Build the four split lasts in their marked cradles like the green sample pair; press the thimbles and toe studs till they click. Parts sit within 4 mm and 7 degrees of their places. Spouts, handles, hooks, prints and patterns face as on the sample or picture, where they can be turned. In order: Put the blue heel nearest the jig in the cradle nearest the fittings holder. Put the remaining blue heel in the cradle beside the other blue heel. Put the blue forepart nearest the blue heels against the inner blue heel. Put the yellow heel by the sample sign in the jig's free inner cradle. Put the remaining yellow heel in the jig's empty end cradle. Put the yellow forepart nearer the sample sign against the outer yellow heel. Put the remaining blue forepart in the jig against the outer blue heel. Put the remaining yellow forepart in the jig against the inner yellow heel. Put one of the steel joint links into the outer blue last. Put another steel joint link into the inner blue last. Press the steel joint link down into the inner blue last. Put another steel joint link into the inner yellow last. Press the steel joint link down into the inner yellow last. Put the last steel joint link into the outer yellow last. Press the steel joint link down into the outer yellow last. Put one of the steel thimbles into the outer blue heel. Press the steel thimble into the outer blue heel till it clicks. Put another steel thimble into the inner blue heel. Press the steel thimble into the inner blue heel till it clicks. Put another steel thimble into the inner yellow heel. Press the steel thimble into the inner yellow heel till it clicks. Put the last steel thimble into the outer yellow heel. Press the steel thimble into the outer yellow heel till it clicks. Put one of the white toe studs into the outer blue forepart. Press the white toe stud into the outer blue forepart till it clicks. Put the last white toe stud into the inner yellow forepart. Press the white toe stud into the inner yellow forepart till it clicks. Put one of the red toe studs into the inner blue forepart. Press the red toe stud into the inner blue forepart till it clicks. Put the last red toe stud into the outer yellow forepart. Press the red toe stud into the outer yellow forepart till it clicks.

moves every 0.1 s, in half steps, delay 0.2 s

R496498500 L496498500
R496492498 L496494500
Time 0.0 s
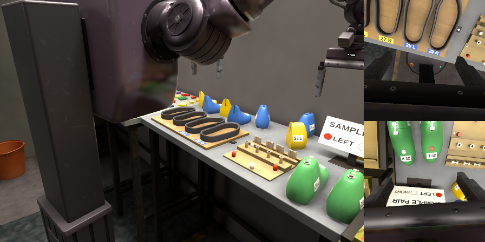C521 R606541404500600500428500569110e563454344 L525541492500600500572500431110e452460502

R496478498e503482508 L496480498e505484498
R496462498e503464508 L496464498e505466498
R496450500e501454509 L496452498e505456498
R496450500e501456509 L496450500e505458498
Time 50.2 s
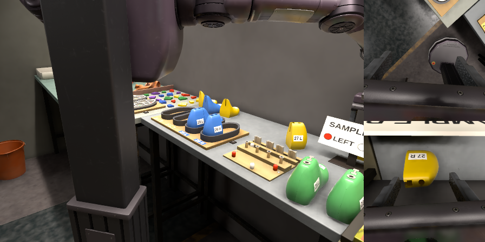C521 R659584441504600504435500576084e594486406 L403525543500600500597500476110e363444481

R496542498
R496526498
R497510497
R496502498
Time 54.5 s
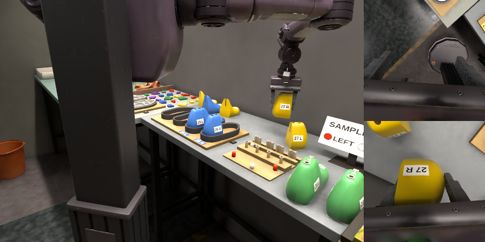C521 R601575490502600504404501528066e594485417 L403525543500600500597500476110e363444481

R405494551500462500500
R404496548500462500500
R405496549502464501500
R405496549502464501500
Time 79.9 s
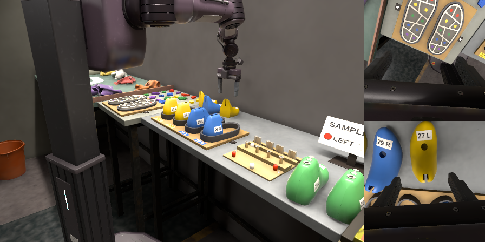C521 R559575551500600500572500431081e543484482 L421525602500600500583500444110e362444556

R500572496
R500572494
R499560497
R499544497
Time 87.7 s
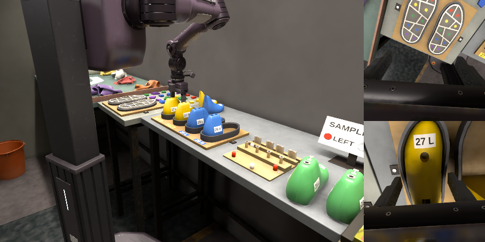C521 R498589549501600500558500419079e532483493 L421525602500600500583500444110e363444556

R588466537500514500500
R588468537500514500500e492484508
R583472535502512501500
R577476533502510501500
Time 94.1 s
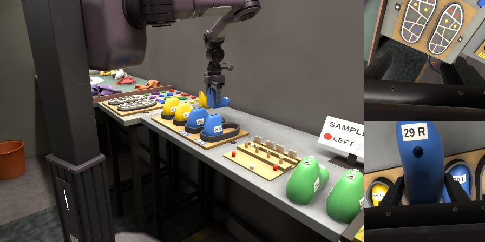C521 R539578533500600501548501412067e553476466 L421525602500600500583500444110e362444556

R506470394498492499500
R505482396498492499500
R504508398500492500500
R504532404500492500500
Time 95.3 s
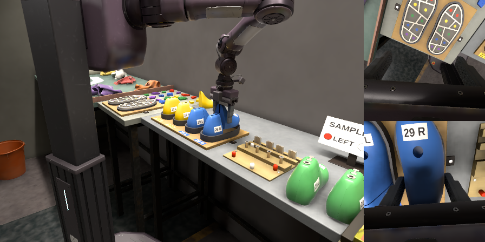C521 R542584483499600500559500419067e558481419 L421525602500600500583500444110e363444556

hold
hold
hold
hold
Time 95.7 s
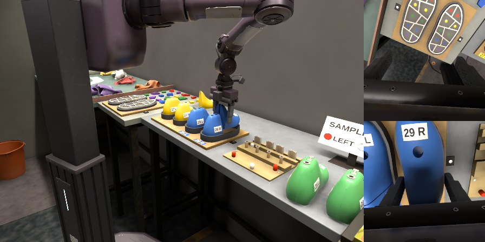C521 R542584483500600500559500419067e558481419 L421525602500600500583500444110e363444556

R499496502
R498498504
R498498504
hold
hold
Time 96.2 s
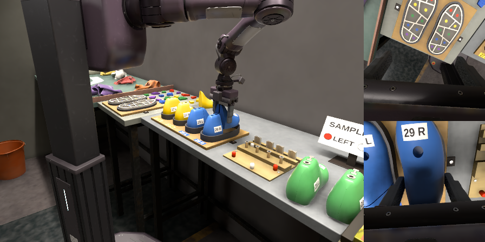C521 R542585484500600500559500419067e558481420 L421525602500600500583500444110e363444556

hold
R495502496
R492510494
R492518494
R493524495
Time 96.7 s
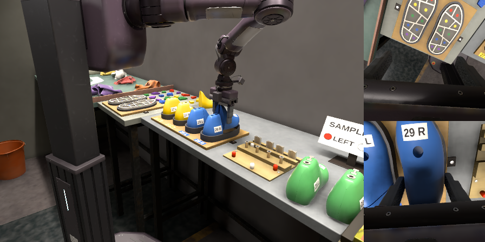C521 R542586484500600500559500419067e558481420 L421525602500600500583500444110e363444556

R495526496
R496522498
R497516497
R497508497
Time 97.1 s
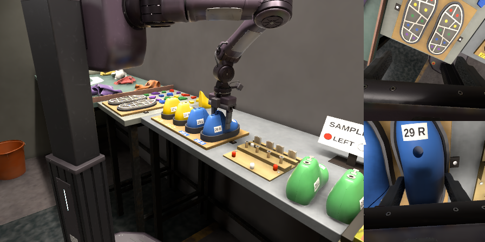C521 R541592483500600500559500419067e559483422 L421525602500600500583500444110e363444556

R497502497
hold
hold
R498498499500500500514
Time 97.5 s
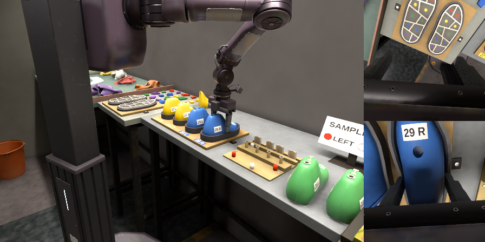C521 R540594483500600500559500419067e559484423 L421525602500600500583500444110e363444556

hold
hold
hold
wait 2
R499488497
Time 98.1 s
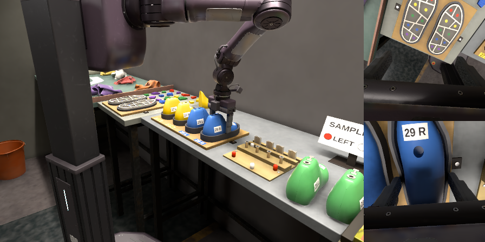C521 R540594483500600500559500419081e559484423 L421525602500600500583500444110e363444556

R499474497
R499450497
R499430497
R498422499
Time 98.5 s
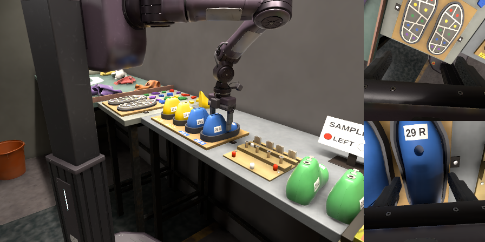C521 R540590483500600500559500419081e559483422 L421525602500600500583500444110e363444556

R498424499
R499442497
R499466497
R499484497
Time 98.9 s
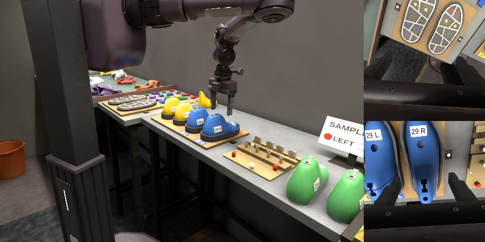C521 R540574483500600501559501419081e557480416 L421525601500600500583500444110e363444556

hold
hold
R498500499
B501501501
B504509509
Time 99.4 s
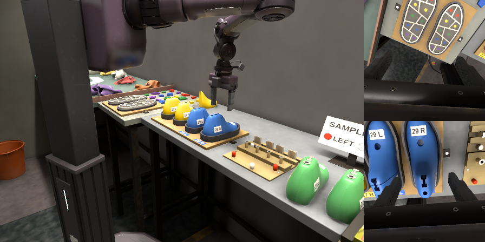C521 R540571483500600500559500419081e557479415 L421525602500600500583500444110e363444556

B510523524
B515536538
B518543545
B517543544
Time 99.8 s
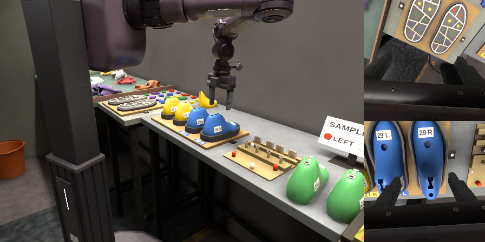C521 R538571489499600501561501421081e556479423 L416524603499600501585501447110e357444558

B514534535
B508519520
hold
hold
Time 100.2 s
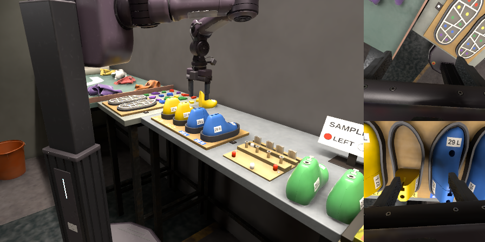C521 R518571522501600499571499430081e547479455 L382527621500600499591499458110e333444564

hold
hold
hold
hold
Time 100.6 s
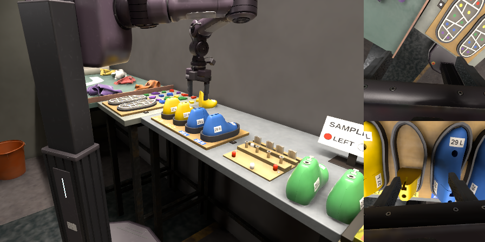C521 R520571519499600501571501430081e546479456 L383524616499600501591501459110e332444564

hold
hold
hold
hold
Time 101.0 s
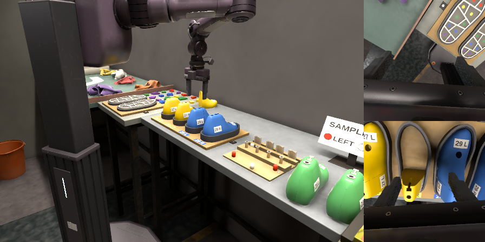C521 R518571523500600500572500430081e547479458 L380526619500600499591500459110e331444564

R504500510500502500500
R503500529500506500500
R507498555500512500500
R513498573500516500500
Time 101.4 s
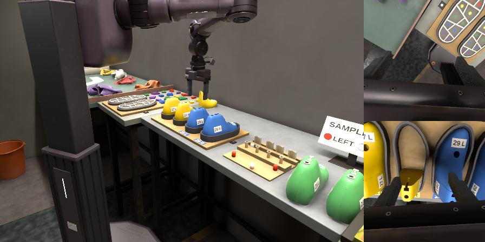C521 R519571522500600500571500430081e547479458 L382525618500600500591500459110e331444564

R517500588500520500500
R520500596500522500500
R521502598500522500500e481490596
R521502598503522499500
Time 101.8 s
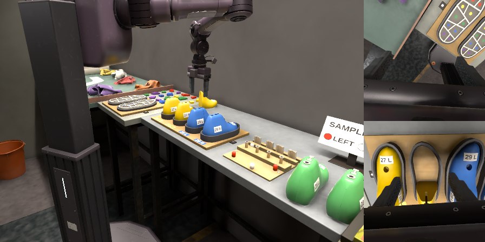C521 R522571538500600500562500422081e546478472 L381525619500600500591500459110e331444564

R521502600503522499500
R518504597500522500500
R520508597500522500500
R520510597501522498500
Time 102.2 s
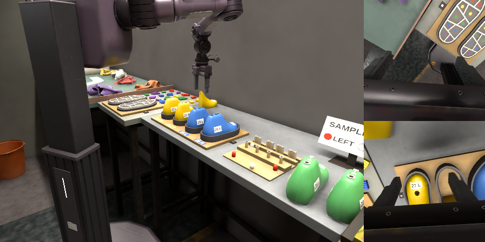C521 R527572560500600500548500412081e542477492 L381525619500600500591500459110e331445564

R520510591503520499500
R518508579503518499500
R514506554501514498500
R508502532501508498500
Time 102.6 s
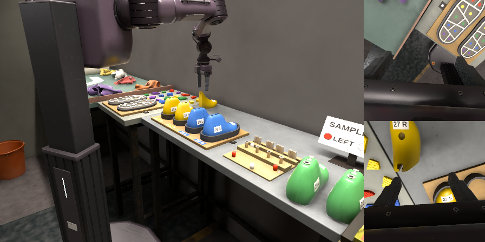C521 R531574582499600500533500406081e531480511 L381525619500600500591500459110e331445564

R506500511
hold
hold
hold
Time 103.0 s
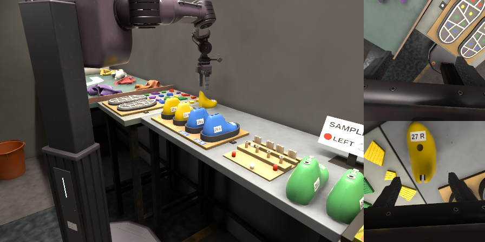C521 R533575591500600500527500404081e523483520 L381525619500600500591500459110e331445564

hold
R499498497500502500500
R499506497
R497518497
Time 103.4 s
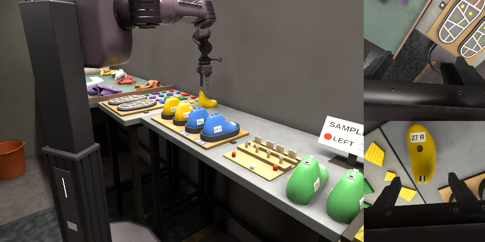C521 R533575591500600500527500404081e523483520 L381525619500600500591500459110e331445564

R497538497
R497562497
R499572497500502500500
R499566497
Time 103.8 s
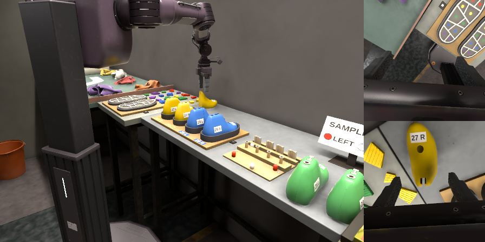C521 R533580591500600500526500403081e521486521 L381525619500600500591500459110e331445564

R499552497
R500536496
R499518493 L500498496
R499506493
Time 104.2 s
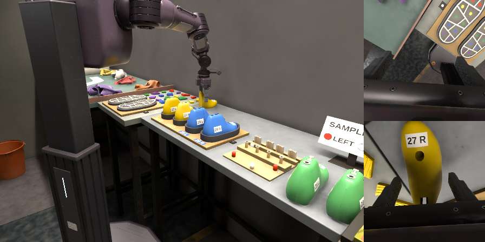C521 R533594592500600500525500403081e516495524 L381525619500600500591500459110e331445564

hold
hold
R499498493500500500460
R499498493500500500460
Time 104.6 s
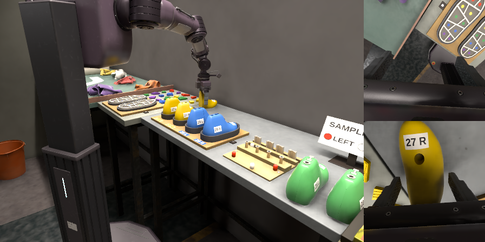C521 R533597592500600500525500403081e514497525 L381525619500600500591500459110e331445564

R499496493502500501460
hold
R500498494500500500460
R500498496500500500460
R500498496500500500490
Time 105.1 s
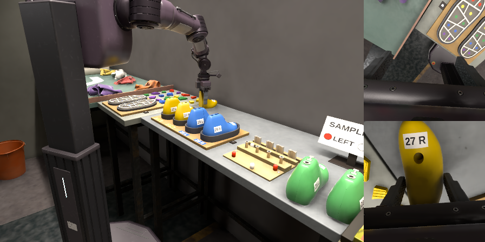C521 R532597591500600500525500403065e515497524 L381525619500600500591500459110e331445564

R500498496500500500490
R500498494500500500490
hold
hold
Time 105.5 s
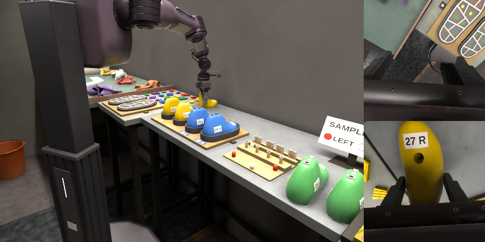C521 R533597592500600500525500403064e514497525 L381525619500600500591500459110e331445564

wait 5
R499498491
hold
hold
R498486488
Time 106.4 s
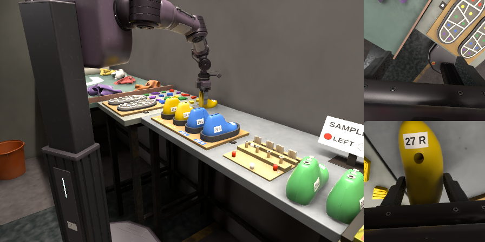C521 R533597591500600500525500403064e515497525 L381525619500600500591500459110e331445564

R495472481500498500500
R490454461500494500500
R483442438500490500500
R476442418500488500500
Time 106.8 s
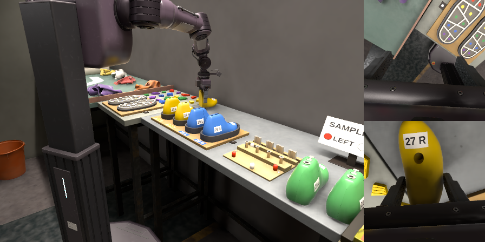C521 R532594589500600500526500404064e519494522 L381525619500600500591500459110e331445564

R471452405500486500500
R469460400500484500500
R469466400500484500500e543476425
R469476398499484502500e535482423
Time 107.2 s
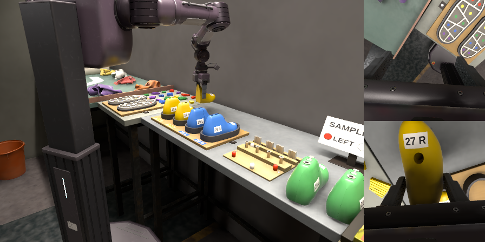C521 R527583571500600500536500407064e535486505 L381525618500600500591500459110e331445564

R468488395499484502500e529492426
R468500395500484500500e523500430
R468510397500484500500e516506431
R470518402499484502500e511508439
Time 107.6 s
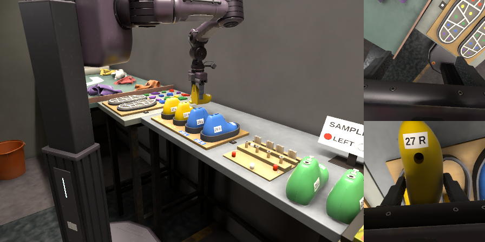C521 R520579549500600500547501412064e544482487 L381525619500600500591500459110e331444564

R473520415500486500500
R480514439500490500500
R488508462
R494504482498498499500
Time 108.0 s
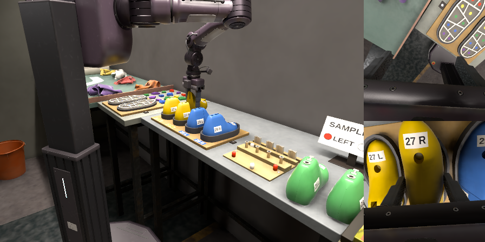C521 R514583530500600501556501417064e547483471 L381525618500600500591500459110e331444564

hold
R498496499
hold
hold
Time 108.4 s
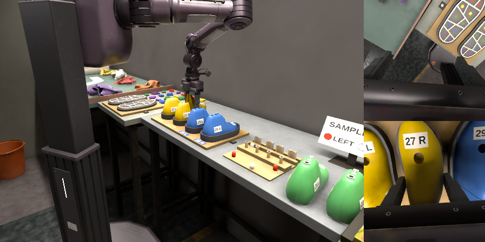C521 R513584527500600500558500418064e547484469 L381525619500600500591500459110e331444564

hold
R500496500
hold
R499498502
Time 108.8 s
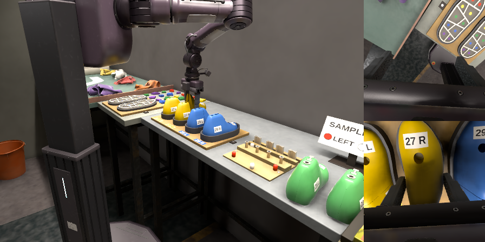C521 R513584527500600500558500418064e547484469 L381525618500600500591500459110e331444564

hold
hold
R499496497
R498500495
R494506493502498501500
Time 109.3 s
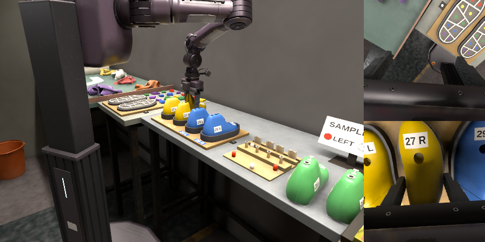C521 R513584527500600500558500418064e547484469 L381525619500600500591500459110e331444564

R492516494
R493524495
R495526496
R497524497
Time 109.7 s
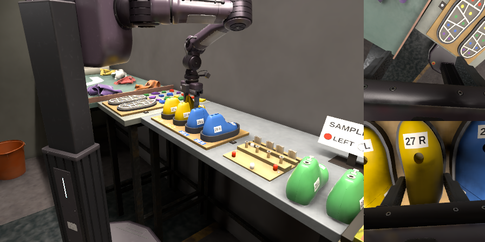C521 R512587526499600500558501419064e547485469 L381525618500600500591500459110e331444564

R497520497
R497514497
R497506497
R497500497
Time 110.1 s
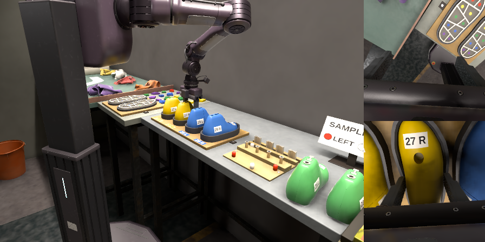C521 R511593526499600500558501419064e547487471 L381525619500600500591500459110e331444564

hold
hold
hold
R499498497500500500515
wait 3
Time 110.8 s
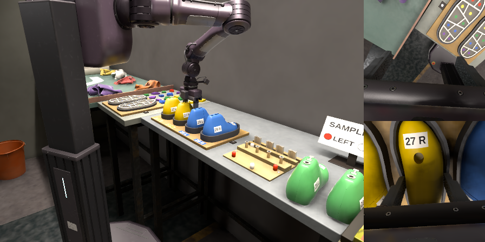C521 R511594526499600500558501419064e546488471 L381525619500600500591500459110e331444564

hold
hold
R500500500
hold
hold
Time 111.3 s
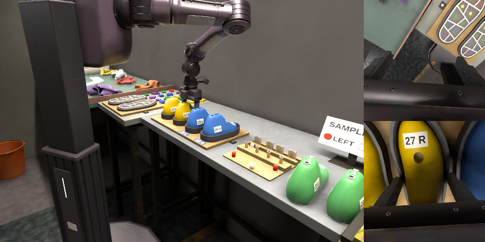C521 R511594526499600500558501419079e546488471 L381525618500600500591500459110e331444564

hold
R499488497
R500472496
R499450497
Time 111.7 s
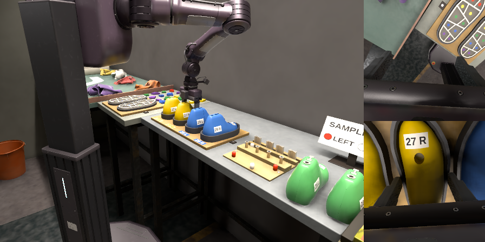C521 R511594526499600500558500419079e546488471 L381525619500600500591500459110e331444564

R499432497
R501422498e504470486
R498424499501500498500
R499442497
